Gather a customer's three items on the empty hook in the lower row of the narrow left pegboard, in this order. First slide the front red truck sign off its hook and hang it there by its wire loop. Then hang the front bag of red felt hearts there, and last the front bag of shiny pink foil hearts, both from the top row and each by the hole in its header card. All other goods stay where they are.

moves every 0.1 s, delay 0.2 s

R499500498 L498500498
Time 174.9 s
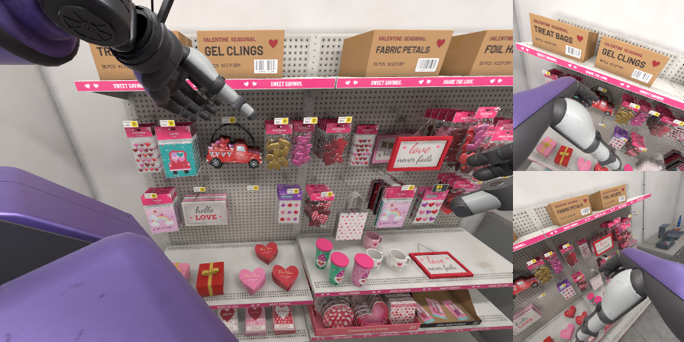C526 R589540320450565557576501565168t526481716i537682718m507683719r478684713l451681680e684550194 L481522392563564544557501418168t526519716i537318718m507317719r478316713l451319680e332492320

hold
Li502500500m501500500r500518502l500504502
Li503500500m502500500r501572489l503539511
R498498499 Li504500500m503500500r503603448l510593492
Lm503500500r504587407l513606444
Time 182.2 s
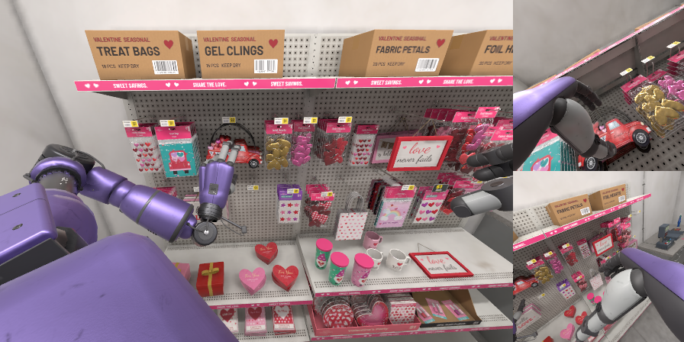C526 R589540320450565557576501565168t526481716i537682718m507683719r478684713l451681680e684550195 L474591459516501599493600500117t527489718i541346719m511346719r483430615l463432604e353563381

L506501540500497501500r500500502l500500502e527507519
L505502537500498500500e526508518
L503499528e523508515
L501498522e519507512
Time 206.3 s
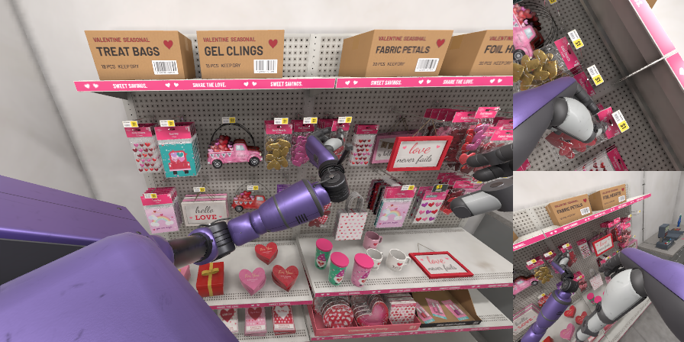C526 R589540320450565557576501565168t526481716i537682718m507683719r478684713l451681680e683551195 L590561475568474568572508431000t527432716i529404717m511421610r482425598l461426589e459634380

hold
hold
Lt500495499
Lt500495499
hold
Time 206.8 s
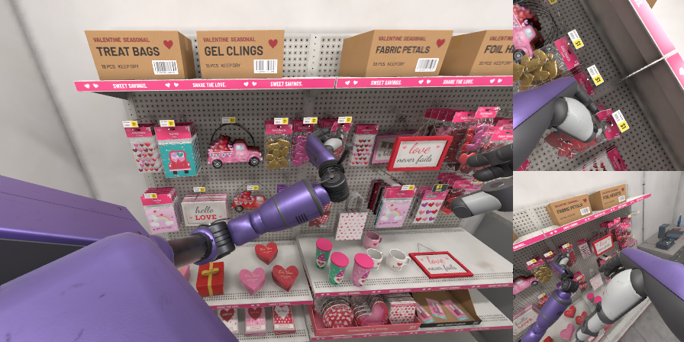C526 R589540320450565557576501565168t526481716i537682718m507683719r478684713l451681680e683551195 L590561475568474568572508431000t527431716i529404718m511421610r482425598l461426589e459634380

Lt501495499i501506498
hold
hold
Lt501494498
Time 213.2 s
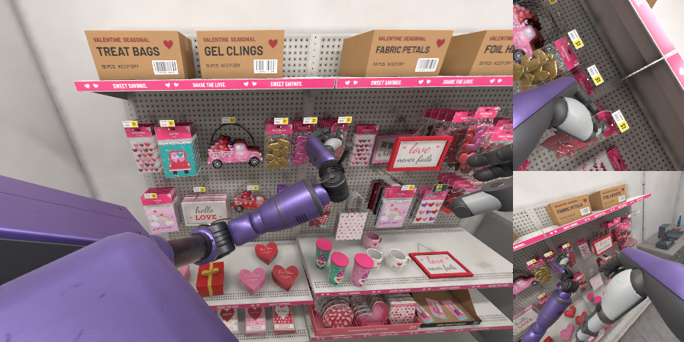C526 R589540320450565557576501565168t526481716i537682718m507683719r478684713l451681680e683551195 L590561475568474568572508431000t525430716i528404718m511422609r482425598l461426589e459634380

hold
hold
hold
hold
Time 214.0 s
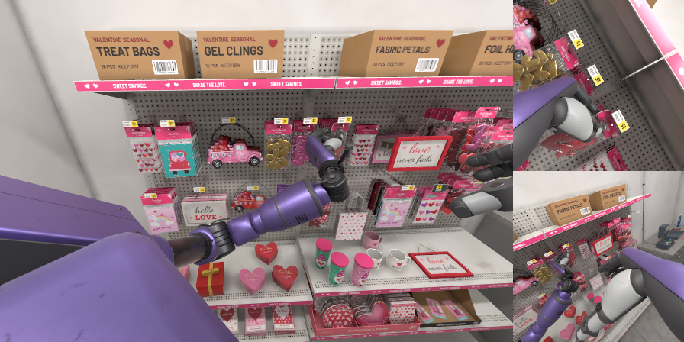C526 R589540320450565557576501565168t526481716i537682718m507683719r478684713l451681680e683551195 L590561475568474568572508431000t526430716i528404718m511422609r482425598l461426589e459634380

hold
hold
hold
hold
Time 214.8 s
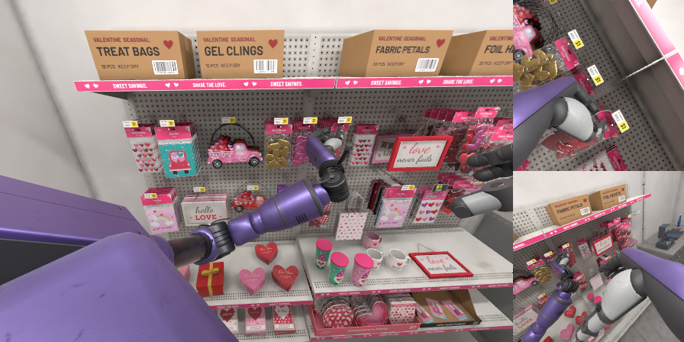C526 R589540320450565557576501565168t526481716i537682718m507683719r478684713l451681680e683551195 L590561475568474568572508431000t527431716i529404718m511422609r482425598l461426589e459634380

hold
hold
hold
hold
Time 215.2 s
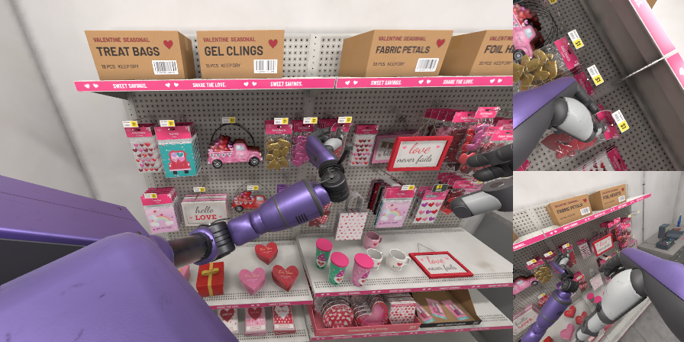C526 R589540320450565557576501565168t526481716i537682718m507683719r478684713l451681680e683551195 L590561475568474568572508431000t527431716i529404718m511422609r482425598l461426589e459634380

hold
hold
hold
hold
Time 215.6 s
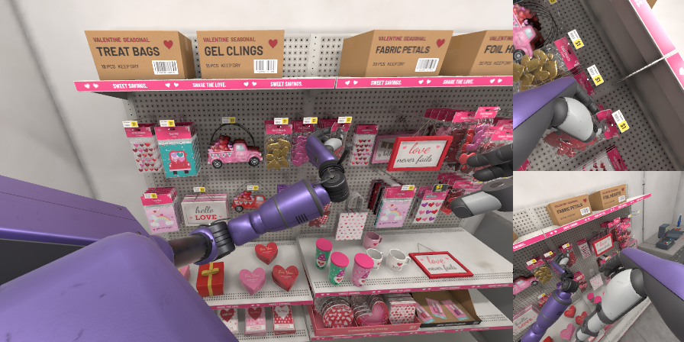C526 R589540320450565557576501565168t526481716i537682718m507683719r478684713l451681680e683551195 L590561475568474568572508431000t525431716i529404718m511422609r482425598l461426589e459634380

hold
hold
hold
hold
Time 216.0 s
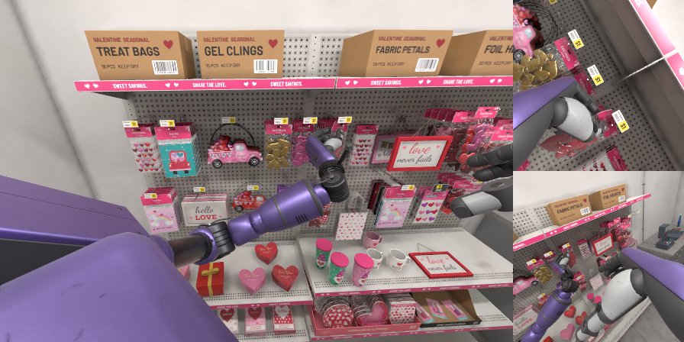C526 R589540320450565557576501565168t526481716i537682718m507683719r478684713l451681680e683551195 L590561475568474568572508431000t525431716i529404718m511422609r482425598l461426589e459634380

hold
hold
hold
hold
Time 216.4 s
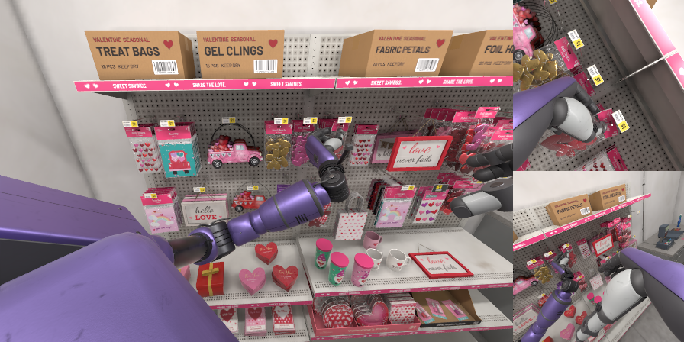C526 R589540320450565557576501565168t526481716i537682718m507683719r478684713l451681680e683551195 L590561475568474568572508431000t526431716i529404718m511422609r482425598l461426589e459634380

hold
hold
hold
hold
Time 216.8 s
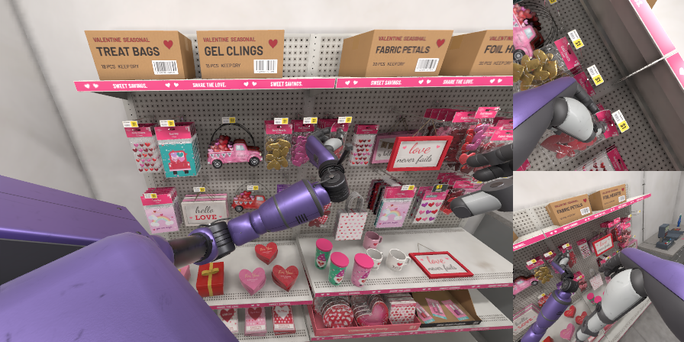C526 R589540320450565557576501565168t526481716i537682718m507683719r478684713l451681680e683551195 L590561475568474568572508431000t526431716i528403718m511422609r482425598l461426589e459634380

hold
hold
hold
hold
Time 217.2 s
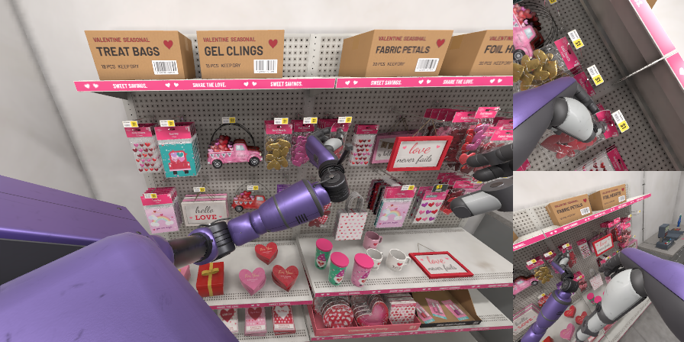C526 R589540320450565557576501565168t526481716i537682718m507683719r478684713l451681680e683551195 L590561475568474568572508431000t526431716i528403718m511422609r482425598l461426589e459634380

hold
hold
hold
L499498493
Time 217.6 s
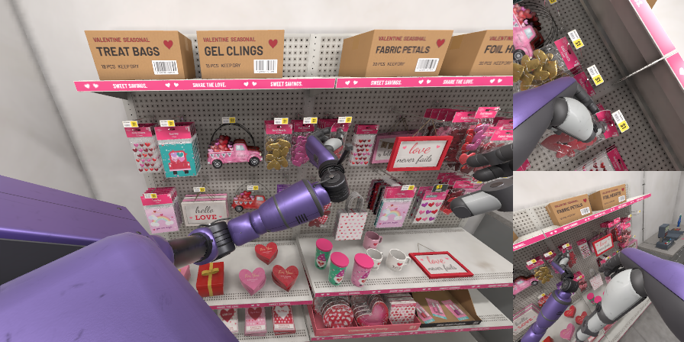C526 R589540320450565557576501565168t526481716i537682718m507683719r478684713l451681680e683551195 L590561475568474568572508431000t526431716i528403718m511422609r482425598l461426589e459634380

L499498488e509498499
L499497486e510498499
L499495487e511498498
L500496488e512498498
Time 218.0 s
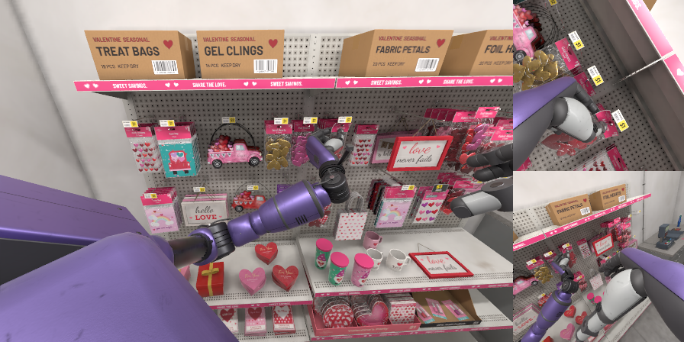C526 R589540320450565557576501565168t526481716i537682718m507683719r478684713l451681680e683551195 L590561472568474568572508431000t526431716i528403718m511422609r482425598l461426589e459634380

L500496487
L500497483
L500498479
L498500476
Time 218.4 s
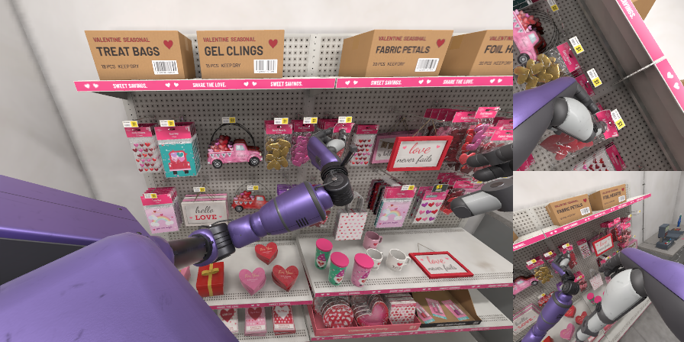C526 R589540320450565557576501565168t526481716i537682718m507683719r478684713l451681680e683551195 L590560467568475569572508431000t526431716i528403718m511422609r482425598l461426589e459635378

L495502475e506505494
L487507473500500500500e497507494
L479512473e489511493
L473517475499500500500e482514492
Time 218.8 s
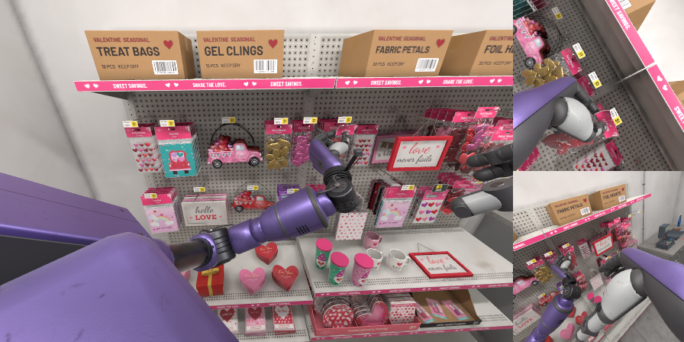C526 R589540320450565557576501565168t526481716i537682718m507683719r478684713l451681680e683551195 L588561456568475569572508431000t526431716i528403718m511422609r482425598l461426589e458639376

L469521479499500500500e477514493
L464525487498500501500e469513494
L460530494498500502500e462512494
L457531499498500501500e459509494
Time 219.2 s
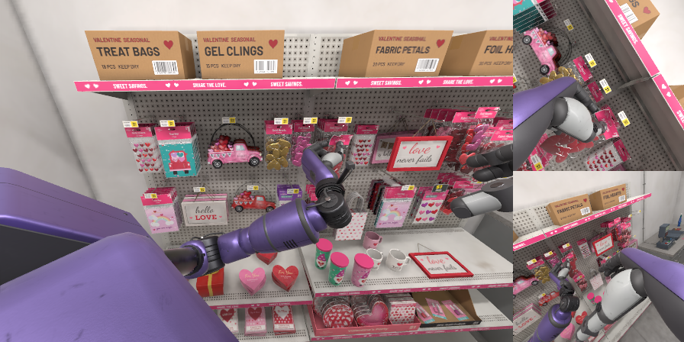C526 R589540320450565557576501565168t526481716i537682718m507683719r478684713l451681680e683551195 L574572446569480569571506430000t526431716i528404718m511422609r482425598l461426589e444646373

L457532500498500501500e458507494
L457532500497499502500e459505493
L457533501497499502500e460502492
L458533501497499501500e460500492
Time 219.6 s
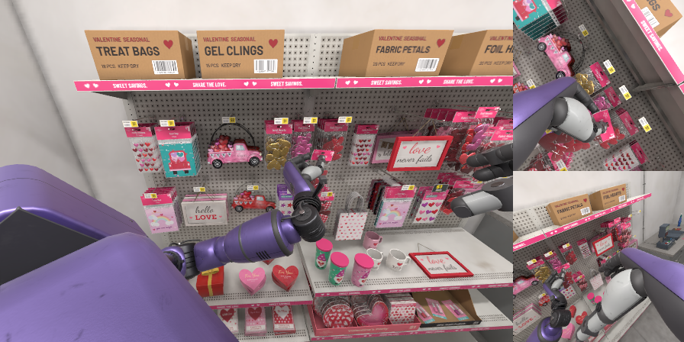C526 R589540320450565557576501565168t526481716i537682718m507683719r478684713l451681680e684551194 L559584445571484569570505429000t526431716i528404718m511422609r482425598l461426589e421649369

L457533501497498501500e462498492
L456532501497498502500
L457532501497499502500
L457533501496499502500e463492492
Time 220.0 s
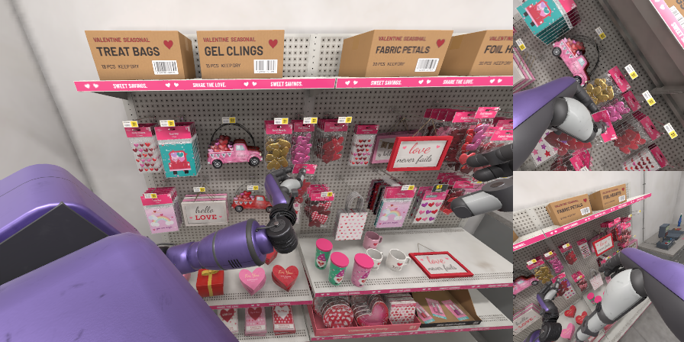C526 R589540320450565557576501565168t526481716i537682718m507683719r478684713l451681680e684551194 L540600445571489569570504429000t526431716i528404718m511422609r482425598l461426589e397647365

L456533501496498503500e466489493
L456533501497498503500e467487493
L457533502497498502500e471490488
L461529501497498502500e478503478
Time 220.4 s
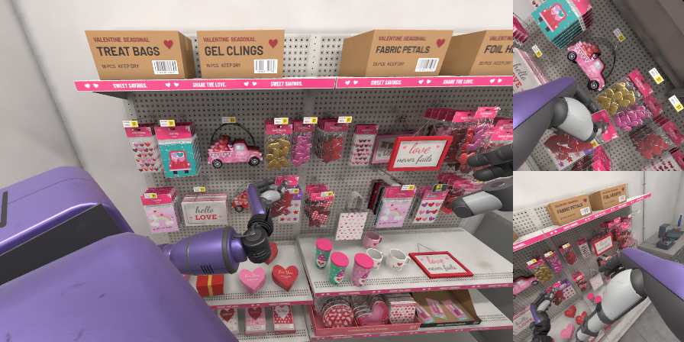C526 R589540320450565557576501565168t526481716i537682718m507683719r478684713l451681680e684551195 L520616446572496569569503428000t526431716i528404718m511422609r482425598l461426589e374639360

L465525500497498502500e486515470
L466526501497497502500e489522465
L464528505497497501500e492522463
L464529509497497501500e494522463
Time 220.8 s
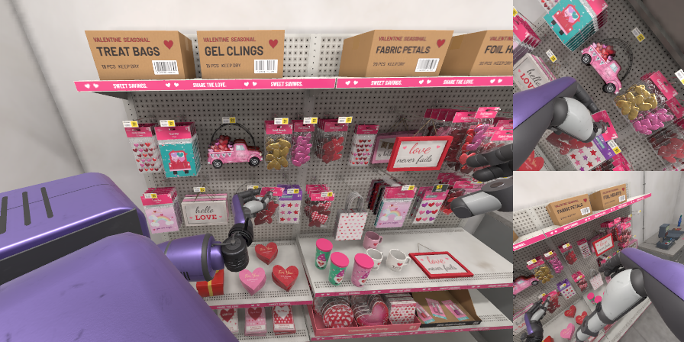C526 R589540320450565557576501565168t526481716i537682718m507683719r478684713l451681680e684551195 L507627446573501568568501427000t526431716i528404718m511422609r482425598l461426589e359638348

L469525514e502524468
L476521518499497500500e511526476
L482517522e518526485
L485515525e523527489
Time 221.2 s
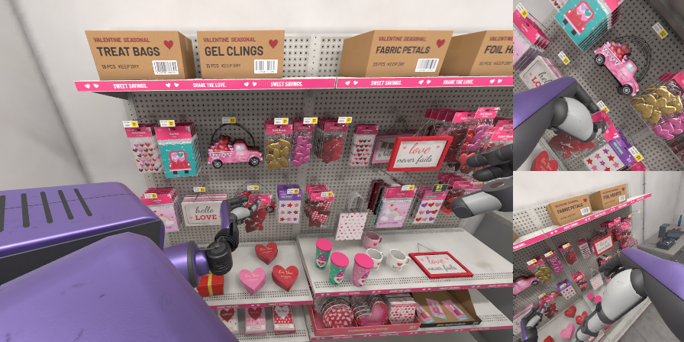C526 R589540320450565557576501565168t526481716i537682718m507683719r478684713l451681680e684551195 L493640453573504568568500427000t526431716i528404718m511422609r482425598l461426589e352642333

L487513527e529531488
L489512525500498500500e533533486
L491509519e533530488
L493505511e530525493
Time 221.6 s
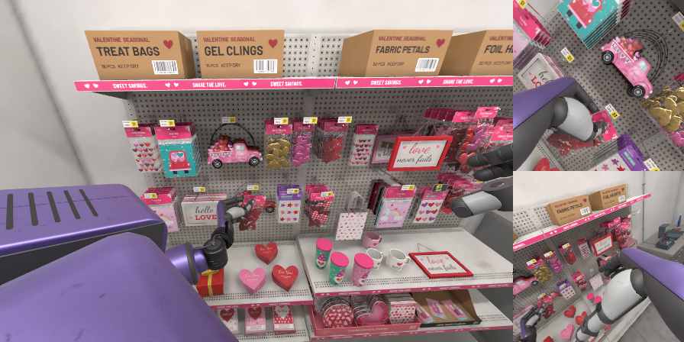C526 R589540320450565557576501565168t526481716i537682718m507683719r478684713l451681680e684550195 L489646463573504569569500427000t526431716i528404718m511422609r482425598l461426589e358651324

L496502504e523517501
hold
hold
hold
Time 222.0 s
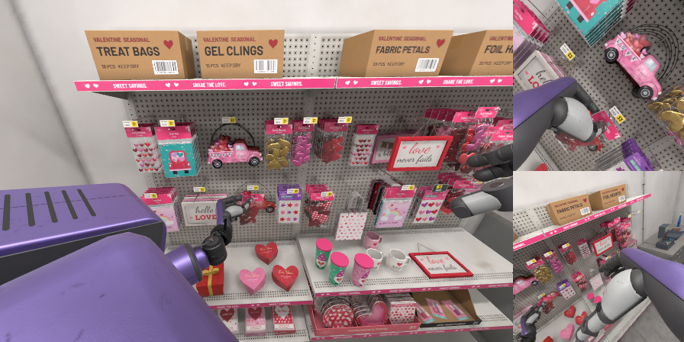C526 R589540320450565557576501565168t526481716i537682718m507683719r478684713l451681680e683550195 L487648468572504569569500428000t526431716i528404718m511422609r482425598l461426589e362656319

hold
hold
L498500500
hold
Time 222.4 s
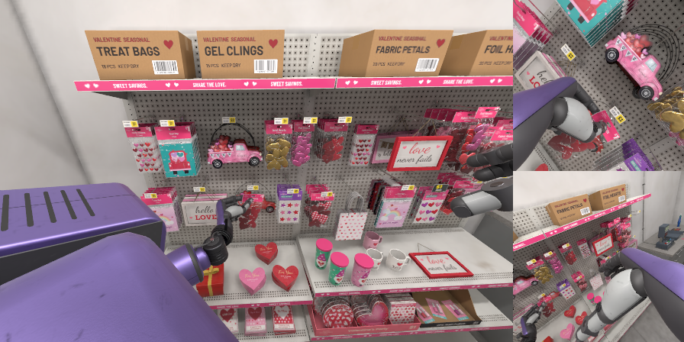C526 R589540320450565557576501565168t526481716i537682718m507683719r478684713l451681680e684551195 L487648468571505570570500429000t526431716i528404718m511422609r482425598l461426589e362657319

L499500499
hold
hold
hold
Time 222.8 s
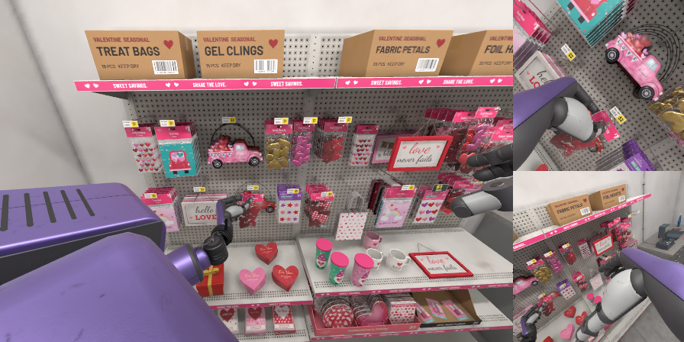C526 R589540320450565557576501565168t526481716i537682718m507683719r478684713l451681680e684551195 L487648468571505570570500429000t526431716i528404718m511422609r482425598l461426589e363657319

hold
hold
hold
hold
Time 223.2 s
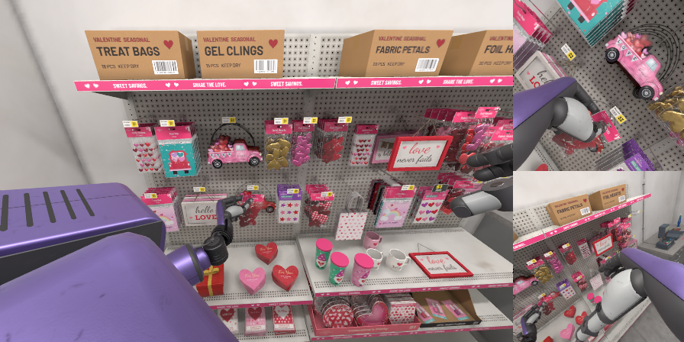C526 R589540320450565557576501565168t526481716i537682718m507683719r478684713l451681680e684551195 L487648468571505570570500429000t526431716i528404718m511422609r482425598l461426589e363657319

hold
hold
hold
hold
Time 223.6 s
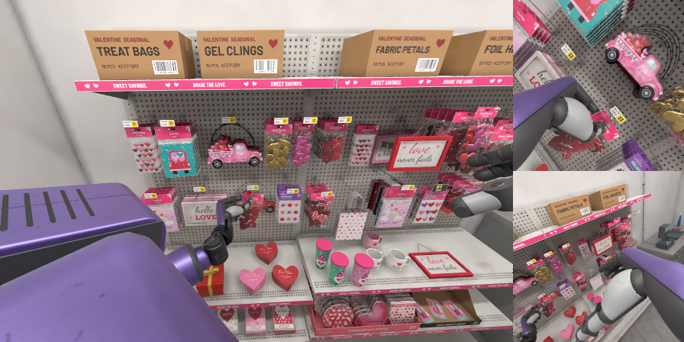C526 R589540320450565557576501565168t526481716i537682718m507683719r478684713l451681680e684551195 L487648468571505570570500429000t526431716i528404718m511422609r482425598l461426589e363657319

hold
hold
hold
hold
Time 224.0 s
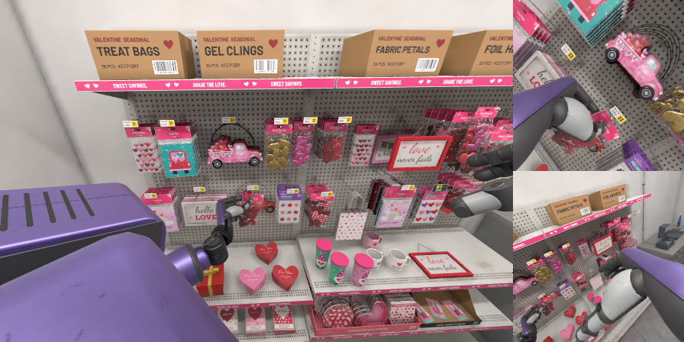C526 R589540320450565557576501565168t526481716i537682718m507683719r478684713l451681680e684551195 L487648468571505570570500429000t526431716i528404718m511422609r482425598l461426589e363657319

hold
hold
hold
hold
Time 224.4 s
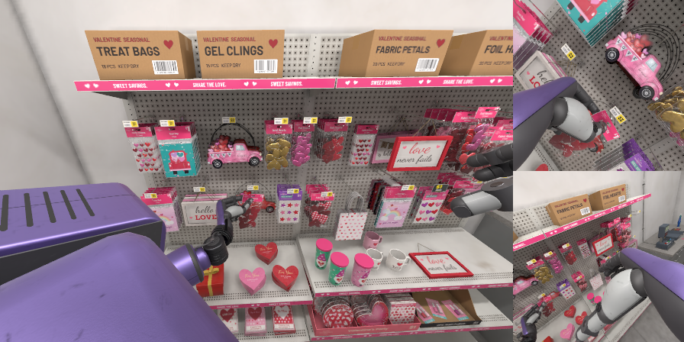C526 R589540320450565557576501565168t526481716i537682718m507683719r478684713l451681680e684551195 L487648468571505570570500429000t526431716i528404718m511422609r482425598l461426589e363657319

hold
hold
hold
hold
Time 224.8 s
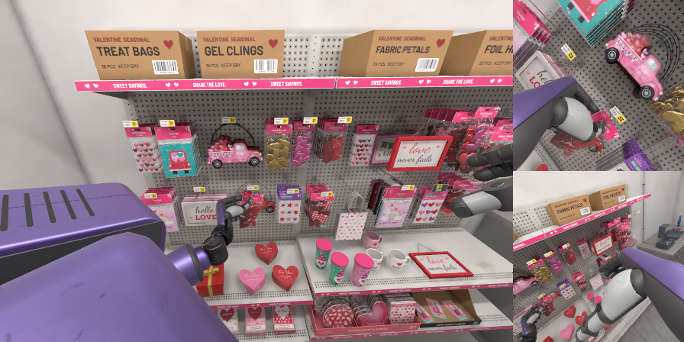C526 R589540320450565557576501565168t526481716i537682718m507683719r478684713l451681680e684551195 L487648468571505570570500429000t526431716i528404718m511422609r482425598l461426589e363657319

hold
hold
hold
hold
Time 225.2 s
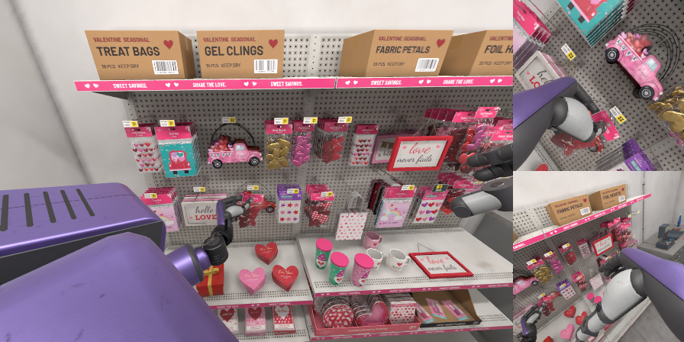C526 R589540320450565557576501565168t526481716i537682718m507683719r478684713l451681680e684551195 L487648468571505570570500429000t526431716i528404718m511422609r482425598l461426589e363657319

hold
hold
L498497504e515506510
L498495508e519509510
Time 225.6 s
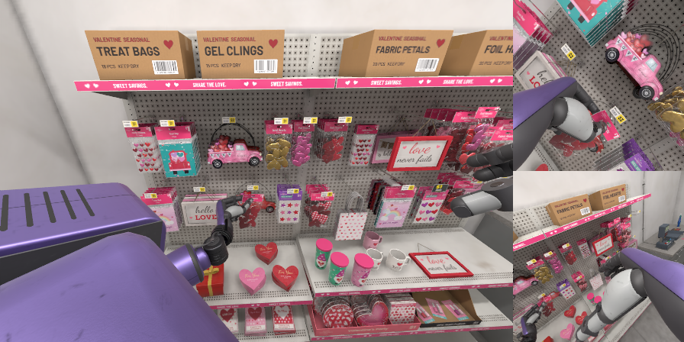C526 R589540320450565557576501565168t526481716i537682718m507683719r478684713l451681680e684551195 L487648468571505570570500429000t526431716i528404718m511422609r482425598l461426589e363657319

L499494511e520509511
L499495510e520509511
L498497507e521510508
L498498505e521511506
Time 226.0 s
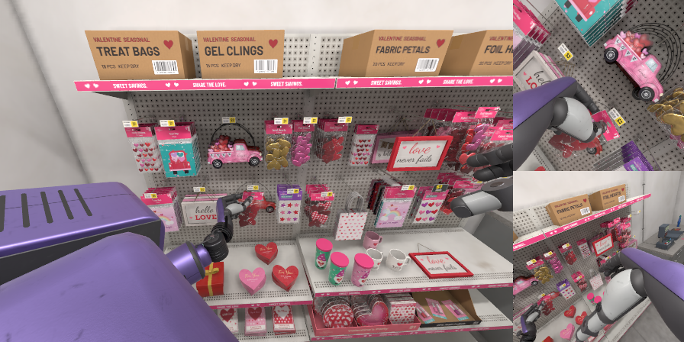C526 R589540320450565557576501565168t526481716i537682718m507683719r478684713l451681680e684551195 L487647473572504570570500428000t526431716i528404718m511422609r482425598l461426589e366659320

L498498504e522511505
L498500503e522511504
L498501503e522512504
L498501503e523512504
